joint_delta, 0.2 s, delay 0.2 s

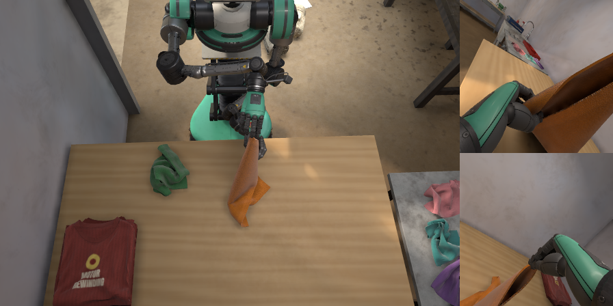R joints 102 6 -74 86 24 -95 73, 609 70 1178, 53 -8 -84, 84 -10 54, 0, tips 14 45 125, 23 48 125, 5 51 128, -13 47 121, -28 49 109. L joints 22 -2 -39 95 -68 -80 154, 586 84 924, 98 -3 -21, -3 -100 1, 9, tips 16 -38 122, 21 -60 124, 4 -64 125, -13 -61 122, -28 -63 109. Torso joints 239. Base. Camera 1116 -27 2176, -40 1 -92, 2 100 0

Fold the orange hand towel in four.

Rt503524490i496487494m500489494r500500500 L500500500500500500500492t500496499i500504499m500505500r500504500l500504500 B500500500
